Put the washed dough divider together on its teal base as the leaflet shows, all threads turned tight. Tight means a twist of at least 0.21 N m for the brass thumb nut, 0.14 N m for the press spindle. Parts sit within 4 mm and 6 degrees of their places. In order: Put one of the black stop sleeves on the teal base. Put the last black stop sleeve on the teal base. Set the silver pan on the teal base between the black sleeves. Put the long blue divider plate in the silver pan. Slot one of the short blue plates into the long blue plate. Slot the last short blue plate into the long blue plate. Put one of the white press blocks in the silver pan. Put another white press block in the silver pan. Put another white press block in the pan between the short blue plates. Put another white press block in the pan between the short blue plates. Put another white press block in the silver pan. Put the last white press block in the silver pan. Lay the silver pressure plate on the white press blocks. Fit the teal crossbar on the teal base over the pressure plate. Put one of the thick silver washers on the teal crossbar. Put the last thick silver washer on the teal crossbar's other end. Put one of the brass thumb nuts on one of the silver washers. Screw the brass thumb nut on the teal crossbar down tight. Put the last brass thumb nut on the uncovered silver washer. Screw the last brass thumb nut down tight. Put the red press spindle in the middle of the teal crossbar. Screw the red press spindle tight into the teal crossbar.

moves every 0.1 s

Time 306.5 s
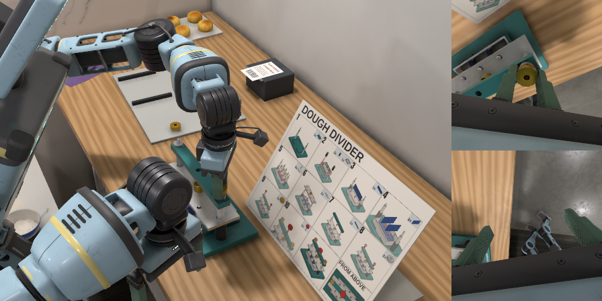C538 R476687395501600500435500424110e415654352 L494705474500600501465501406029e459653543

L500500500500551500500
L500500500500551500500e502505500
L500500500500551500500
L500500500500550500500e500502502
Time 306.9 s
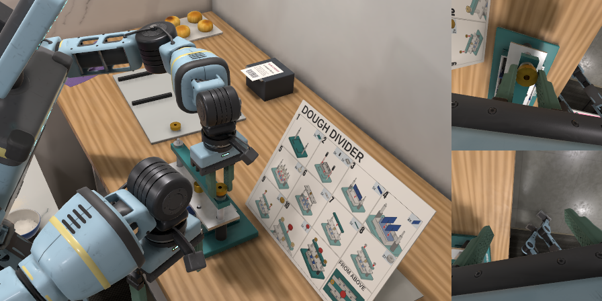C538 R476687395501600500435500424110e415654352 L494705473500600501410500456029e460655543

L500500500500551500500
L500500500500551500500
L500500501500551500500e501503500
L500500501500551500500
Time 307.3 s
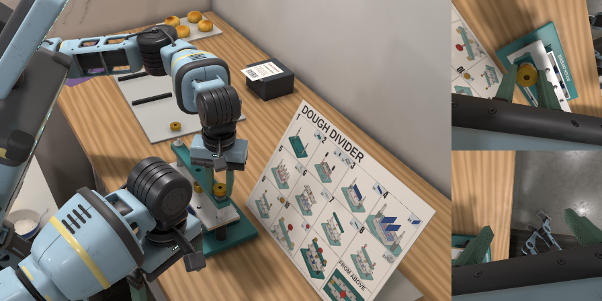C538 R476687395501600500435500424110e415654352 L494705473500600500405500530029e460656543

L500501501500551500500
L500501501500551500500e500501501
L500501501500551500500
L500501501500551500500
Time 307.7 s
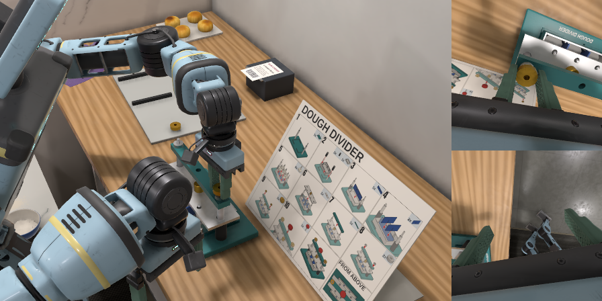C538 R476687395501600500435500424110e415654352 L494705473500600500451499587029e460657543

L500501501500551500500
L500501501500551500500e500501501
L500501501500550500500
L500501501500551500500
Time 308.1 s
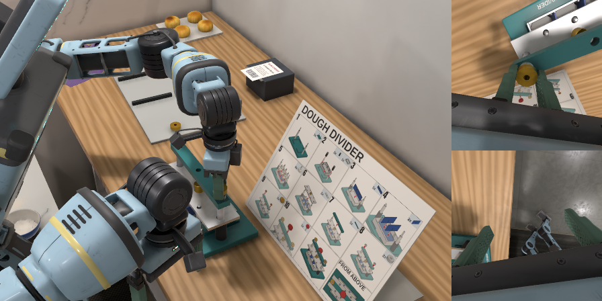C538 R476687395501600500435500424110e415654352 L494705474500600501525499597029e460658543

L500501501500551500500
L500501501500547501500e500500499
L500501501500530501500
hold
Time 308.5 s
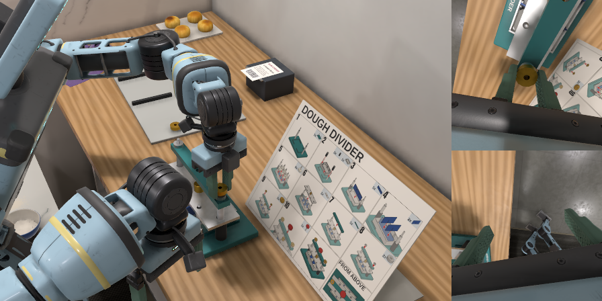C538 R476687395501600500435500424110e415654352 L494705474499600501577500564029e460659543

hold
hold
L500501501500500500510
hold
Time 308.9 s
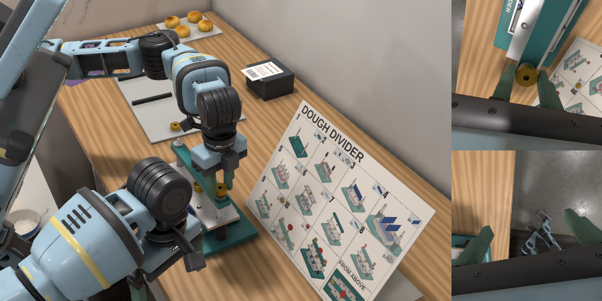C538 R476687395501600500435500424110e415654352 L494706474500600501578500562039e460659543

hold
hold
L500500499500488500500
L500500499500467500500
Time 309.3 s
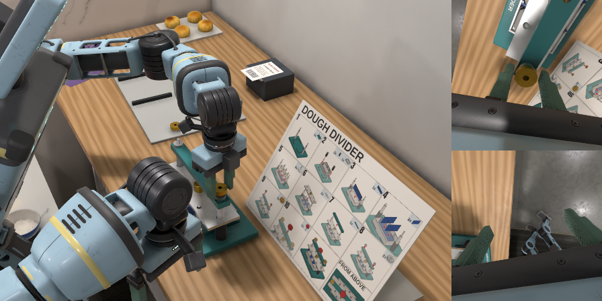C538 R476687395501600500435500424110e415654352 L494706474499600501569500572039e460659543

L500499499500453500500
L500499500500448500500e499496502
L500500500500447500500
L500499500500447500500
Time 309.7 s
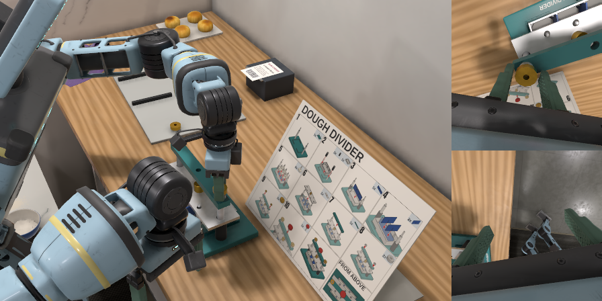C538 R476687395501600500435500424110e415654352 L494705474499600500499500600039e460658543

L500500499500447500500e500498499
L500499499500448500500
L500500500500448500500e500495499
L500500500500447500500
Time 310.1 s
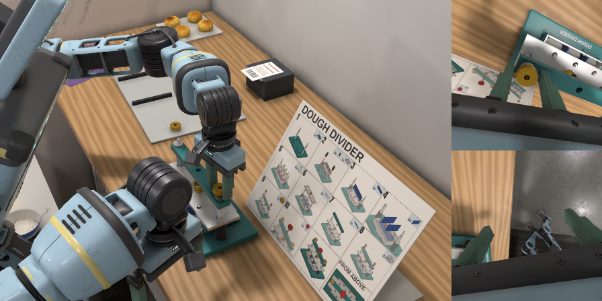C538 R476687395501600500435500424110e415654352 L494705473500600500429500571039e460657543

L500500500500448500500
L500500500500447500500e500495498
L500500500500447501500
L500499500500447500500
